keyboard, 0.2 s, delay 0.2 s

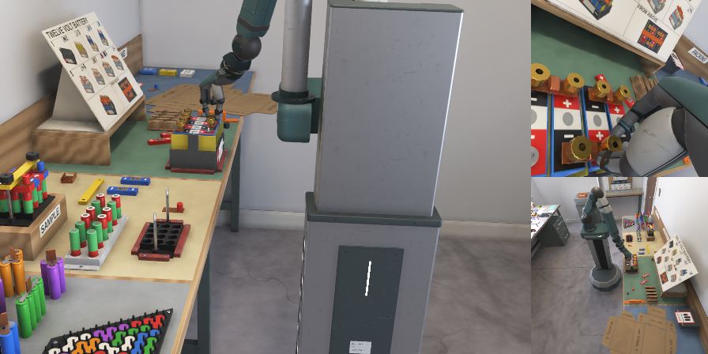R -132 478 1646, 0 100 2, -74 -1 68, 11, tips 17 28 124, 15 64 126, 6 45 70. Base. Camera 1431, 1 37 93, 100 -4 0

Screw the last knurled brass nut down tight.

> a1 x7 thumb -8 6 0 index 9 -6 0
